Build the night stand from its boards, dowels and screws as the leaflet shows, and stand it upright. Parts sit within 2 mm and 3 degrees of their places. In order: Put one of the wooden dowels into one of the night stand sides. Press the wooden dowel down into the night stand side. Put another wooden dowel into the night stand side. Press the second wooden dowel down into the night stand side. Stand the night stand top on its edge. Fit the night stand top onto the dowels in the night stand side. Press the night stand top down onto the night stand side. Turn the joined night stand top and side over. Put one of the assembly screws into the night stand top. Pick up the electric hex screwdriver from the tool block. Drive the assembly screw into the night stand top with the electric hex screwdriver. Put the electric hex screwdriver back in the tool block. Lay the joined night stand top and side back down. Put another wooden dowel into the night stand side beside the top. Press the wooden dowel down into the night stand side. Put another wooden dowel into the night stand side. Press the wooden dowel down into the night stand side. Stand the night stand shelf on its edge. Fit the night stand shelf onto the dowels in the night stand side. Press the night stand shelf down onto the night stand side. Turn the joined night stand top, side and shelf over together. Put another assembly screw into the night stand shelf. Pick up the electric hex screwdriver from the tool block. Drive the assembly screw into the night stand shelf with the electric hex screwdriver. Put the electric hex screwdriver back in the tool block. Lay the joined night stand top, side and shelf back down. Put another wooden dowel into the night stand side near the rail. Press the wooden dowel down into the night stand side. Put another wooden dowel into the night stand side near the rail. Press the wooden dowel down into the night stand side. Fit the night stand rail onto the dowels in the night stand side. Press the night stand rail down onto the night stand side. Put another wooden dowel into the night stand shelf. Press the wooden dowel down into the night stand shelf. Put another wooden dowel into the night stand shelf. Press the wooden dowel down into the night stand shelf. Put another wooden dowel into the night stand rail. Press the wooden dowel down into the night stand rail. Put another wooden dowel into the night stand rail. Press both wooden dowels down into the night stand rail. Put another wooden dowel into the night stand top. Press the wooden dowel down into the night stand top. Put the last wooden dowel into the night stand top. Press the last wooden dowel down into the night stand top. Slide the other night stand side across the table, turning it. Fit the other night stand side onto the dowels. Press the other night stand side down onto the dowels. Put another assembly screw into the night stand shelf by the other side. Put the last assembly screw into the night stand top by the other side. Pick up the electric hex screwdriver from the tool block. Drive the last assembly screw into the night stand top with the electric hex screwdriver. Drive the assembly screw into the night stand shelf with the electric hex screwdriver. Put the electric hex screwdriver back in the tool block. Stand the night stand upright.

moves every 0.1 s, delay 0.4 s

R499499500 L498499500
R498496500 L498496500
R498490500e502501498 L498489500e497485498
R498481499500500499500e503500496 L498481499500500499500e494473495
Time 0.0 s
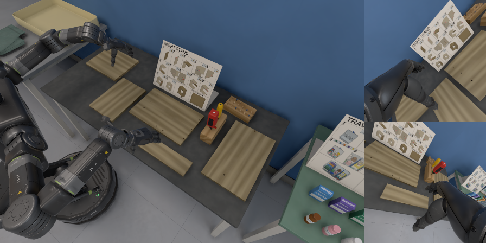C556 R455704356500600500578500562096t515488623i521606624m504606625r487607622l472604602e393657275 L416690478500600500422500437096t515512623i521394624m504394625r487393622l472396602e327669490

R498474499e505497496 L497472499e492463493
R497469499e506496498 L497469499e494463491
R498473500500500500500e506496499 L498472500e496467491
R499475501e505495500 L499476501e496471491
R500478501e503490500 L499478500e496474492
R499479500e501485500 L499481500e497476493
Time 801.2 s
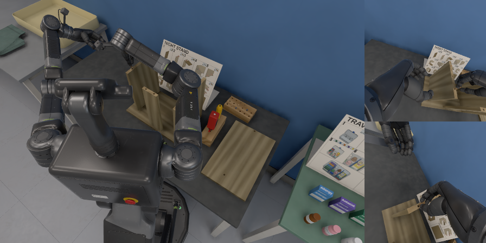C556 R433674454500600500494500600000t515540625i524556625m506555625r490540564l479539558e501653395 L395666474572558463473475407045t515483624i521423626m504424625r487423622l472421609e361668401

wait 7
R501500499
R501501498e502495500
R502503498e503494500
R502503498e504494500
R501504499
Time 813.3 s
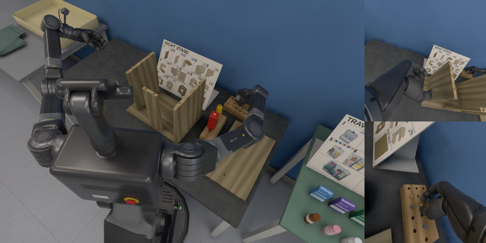C556 R584748448500600500476500597011t515534624i524560625m506561625r490540565l479539559e563684356 L395666474572558463473475407045t515483624i521423626m504424625r487423622l472421609e361668401

hold
Rt500504500i500496500m500496500
hold
Rt500504500i500496500m500495500
Rm500499500
Rt500504499i500498499m500498499r500500499l500500499
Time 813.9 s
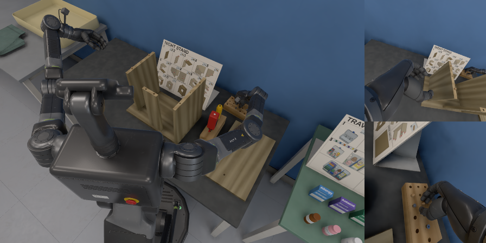C556 R584750448500600500476500597015t515532624i524561625m506562625r490540566l479539560e562685356 L395666474572558463473475407045t515483624i521423626m504424625r487423622l472421609e361668401

Rt500506498i499497499m500497499r500500497l500500497
Rt500506498l501500497
Rr500500497
Rr500500497l501500498
Rl500500498
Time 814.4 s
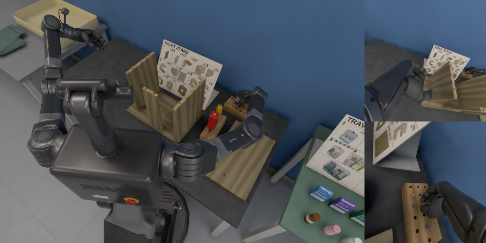C556 R584750448500600500476500597004t515538624i524556625m506556625r490540565l479539559e562685356 L395666474572558463473475407045t515483624i521423626m504424625r487423622l472421609e361668401

Rr500500497l500500498
Ri500498499r500500497l500500498
Rr500501498l500501498
R499497499i500498500m500498499
R499493499i500499500r499501499l500501499
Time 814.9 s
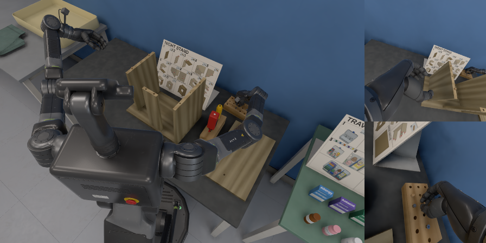C556 R584750448500600500476500597001t515540623i523555625m506555625r490540561l479540555e562685356 L395666474572558463473475407045t515483624i521423626m504424625r487423622l472421609e361668401

R500487499r499501499l500501499
R500478499
R499469498r500501499
R494462496
R488459492501500500500e519483480
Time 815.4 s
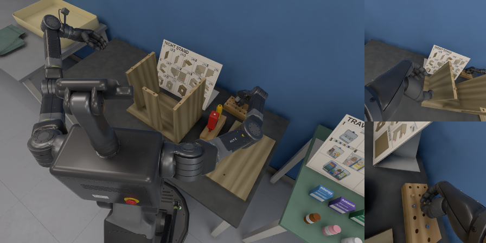C556 R584749448500600500477500597000t515540623i523555625m506555624r490541558l479541553e563685356 L395666474572558463473475407045t515483624i521423626m504424625r487423622l472421609e361668401

R477457485
R468456478501500500500
R462457475501499499500
R461455476
R461454479
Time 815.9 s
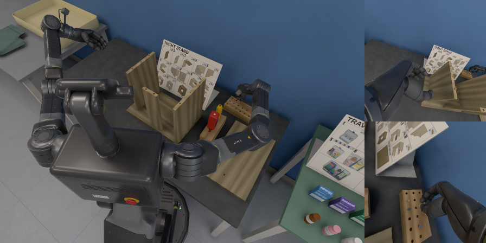C556 R582734447500600501477499597000t515540623i523555625m506555624r490542557l478541552e568680350 L395666474572558463473475407045t515483624i521423626m504424625r487423622l472421609e361668401

R462453481501499500500
R462453483
R462453484
R461453485500499500500
R460453486i500498499
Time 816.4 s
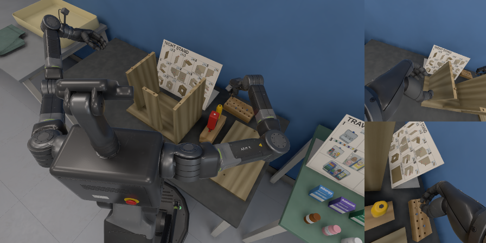C556 R564713436502600502476498597000t515540623i523555625m506555624r490542557l478541552e577671336 L395666474572558463473475407045t515483624i521423626m504424625r487423622l472421609e361668401

R458455487500498500500
R457456488500498500500t501503500
R455459488500498500500e493491523
R452461489500498500500i499499500e491491527
R449466489500498500500t500504498e488490531
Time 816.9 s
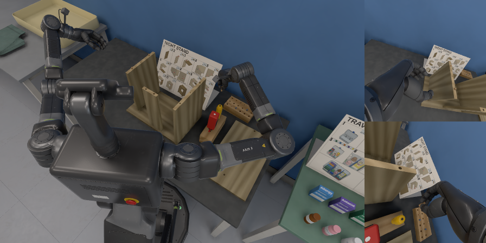C556 R546691429502600504475497597000t515540623i523554624m506555624r490542557l478541552e579665334 L395666474572558463473475407045t515483624i521423626m504424625r487423622l472421609e361668401

R447471490500498500500
R444477490500497500500t500504499
R442481490500497500500m500498499
R441488490499497500500
R440492491499497501500
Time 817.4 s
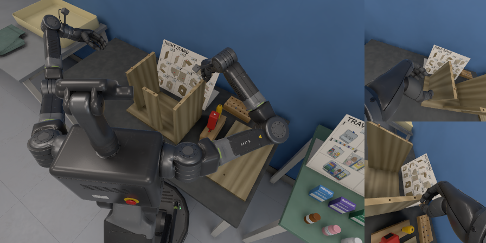C556 R523673425503600504472497596000t516540623i523555625m506555624r490542557l478541552e575661345 L395666474572558463473475407045t515483624i521423626m504424625r487423622l472421609e361668401

R440498492499497501500
R439501492499497501500
R439505493499497501500e463494535
R440506494499496501500
R442507495499496501500
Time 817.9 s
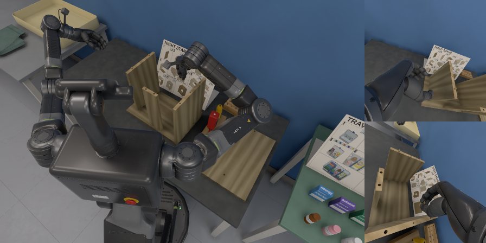C556 R495666421502600504467497594000t516541624i523555625m506555624r490542557l478541552e565658363 L395666474572558463473475407045t515483624i521423626m504424625r487423622l472421609e361668401

R446508496498497501500
R455509498499498501500
R467510499499498501500
R483509499
R494508498
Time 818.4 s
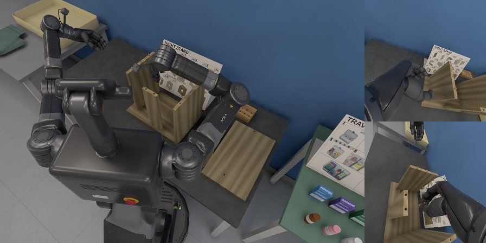C556 R466669419501600501462499592000t516541624i523555625m506555624r490542557l478541552e547656380 L395666474572558463473475407045t515483624i521423626m504424625r487423622l472421609e361668401

R501505499
hold
hold
hold
hold
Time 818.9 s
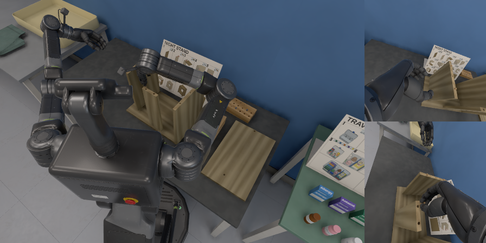C556 R454674419500600500460500592000t516541624i523555625m506555624r490542557l478541552e536657387 L395666474572558463473475407045t515483624i521423626m504424625r487423622l472421609e361668401

hold
hold
R503499498
hold
hold
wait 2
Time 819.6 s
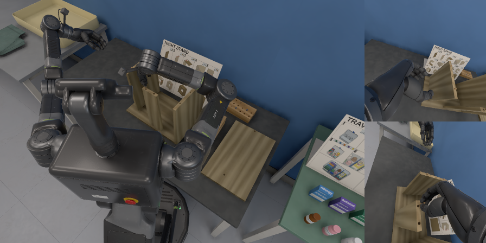C556 R454674419500600500460500592000t516541624i523555625m506555624r490542557l478541552e536658386 L395666474572558463473475407045t515483624i521423626m504424625r487423622l472421609e361668401

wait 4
R501500498501500501500
R501502498
R501503498502500503500
R501504498502500503500
R501504498502500503500
R501504498
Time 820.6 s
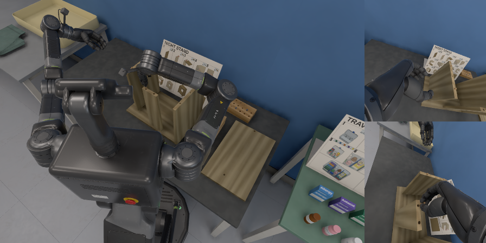C556 R455675418500600500460499592000t516541624i523555625m506555624r490542557l478541552e537658386 L395666474572558463473475407045t515483624i521423626m504424625r487423622l472421609e361668401

R501504499
R501504499
R501504499
R501503499
R501503499
